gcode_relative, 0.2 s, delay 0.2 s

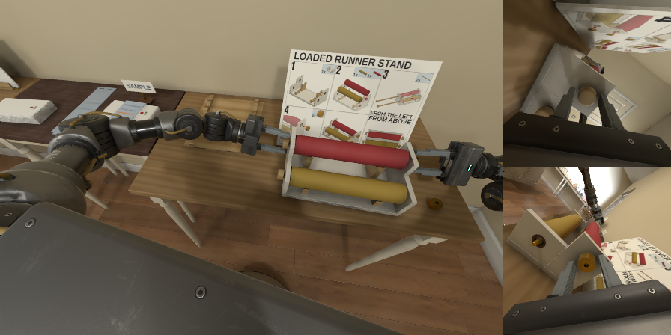R 580 -311 95, -12 98 -13, 46 17 87, 43. L 535 58 94, 12 -98 -14, 39 -8 92, 43. Base. Camera 120 23 527, 56 18 -81, 31 -95 0

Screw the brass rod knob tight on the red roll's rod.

T1 G91 G1 X0.0 Y0.0 Z0.0 A0.0 B0.0 C0.0 S24.8
T2 G91 G1 X0.0 Y0.1 Z-0.3 A-0.2 B0.3 C0.1 S24.3
